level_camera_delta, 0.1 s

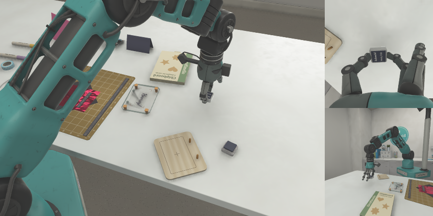R 116 558 626, 0 100 0, 39 0 92, 28, tips 0 -23 121, 19 75 117, 0 20 122, -19 75 117. Camera 623, -2 70 72, 100 3 0

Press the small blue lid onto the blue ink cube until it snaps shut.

R516489454500506500485t500529487i500499500m500460476r500499500
